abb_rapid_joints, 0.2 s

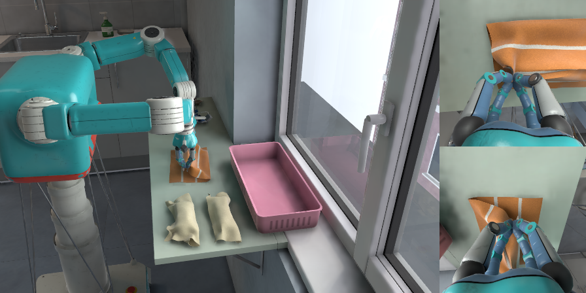R joints 93 33 -91 97 92 -72 -47, 428 -64 55, -1 -1 -100, -62 79 0, 2, tips 0 -6 124, 6 0 123, 0 8 124, -9 0 123. L joints 98 38 -102 97 -80 63 22, 445 102 52, -2 0 -100, 61 -79 -1, 3, tips 0 8 123, 9 0 121, 0 -8 121, -7 0 122. Torso joints 379. Base. Camera 335 -1285 768, 15 87 -47, 98 -18 -1
T_ROB_R: MoveAbsJ [92.5,33.2,-91.5,97.2,92.4,-72.1,-46.6], vmax, fine, tool0;
T_ROB_R: g_MoveTo 1.5;
T_ROB_R: Set_thumb [0.0,-6.5,124.1];
T_ROB_R: Set_index [5.9,0.0,123.2];
T_ROB_R: Set_middle [0.0,8.5,123.6];
T_ROB_R: Set_ring [-8.5,0.0,123.2];
T_ROB_L: MoveAbsJ [98.4,37.7,-101.9,97.1,-80.3,63.2,22.3], vmax, fine, tool0;
T_ROB_L: g_MoveTo 3.3;
T_ROB_L: Set_thumb [0.0,8.4,122.5];
T_ROB_L: Set_index [9.5,0.0,120.6];
T_ROB_L: Set_middle [0.0,-8.3,121.1];
T_ROB_L: Set_ring [-6.8,0.0,122.1];
Set_torso [379.2];
Set_base [0.0,0.0,0.0];

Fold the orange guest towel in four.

T_ROB_R: MoveAbsJ [91.4,32.8,-92.4,99.7,90.3,-70.9,-43.6], vmax, fine, tool0;
T_ROB_R: g_MoveTo 0.0;
T_ROB_R: Set_thumb [0.0,17.1,106.7];
T_ROB_R: Set_index [-24.2,0.0,97.2];
T_ROB_R: Set_middle [0.0,-23.1,97.6];
T_ROB_R: Set_ring [22.9,0.0,98.4];
T_ROB_L: MoveAbsJ [97.6,37.9,-103.1,99.9,-82.6,61.5,25.2], vmax, fine, tool0;
T_ROB_L: g_MoveTo 0.0;
T_ROB_L: Set_thumb [0.0,-13.2,107.4];
T_ROB_L: Set_index [-15.8,0.0,101.6];
T_ROB_L: Set_middle [0.0,17.4,100.9];
T_ROB_L: Set_ring [21.3,0.0,98.4];
Set_base [-0.1,0.0,0.0];
